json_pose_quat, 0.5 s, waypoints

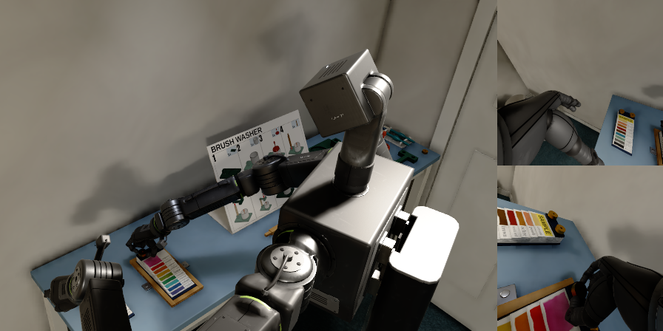R 617 -54 41, 0 0 -100, 96 26 0, 14, tips 16 20 90, 15 58 92, 5 37 59, -8 35 52, -18 34 47. L 461 303 331, 17 -56 -81, -84 -51 18, 81, tips 12 11 103, 20 -89 104, 5 -90 106, -8 -34 55, -18 -33 50. Base. Camera -125 761 1157, 37 -72 -58, -86 -51 8
{"right": {"position": [0.617, -0.054, 0.041], "rotation": [0.001, 0.606, 0.795, 0.003], "gripper": 0.014, "thumb": [0.016, 0.020, 0.090], "index": [0.015, 0.058, 0.092], "middle": [0.005, 0.037, 0.059], "ring": [-0.008, 0.035, 0.052], "little": [-0.018, 0.034, 0.047]}, "left": {"position": [0.461, 0.303, 0.331], "rotation": [0.220, 0.843, -0.442, 0.215], "gripper": 0.081, "thumb": [0.012, 0.011, 0.103], "index": [0.020, -0.089, 0.104], "middle": [0.005, -0.090, 0.106], "ring": [-0.008, -0.034, 0.055], "little": [-0.018, -0.033, 0.050]}, "base": [0.000, 0.000, 0.000]}

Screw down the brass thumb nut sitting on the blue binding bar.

{"right": {"rotation": [0.001, 0.607, 0.795, 0.002], "gripper": 0.003, "thumb": [0.006, 0.029, 0.090], "index": [0.024, 0.048, 0.090], "middle": [0.005, 0.037, 0.058], "ring": [-0.008, 0.035, 0.051], "little": [-0.018, 0.034, 0.046]}, "left": {"thumb": [0.012, 0.010, 0.103], "index": [0.020, -0.089, 0.105]}}
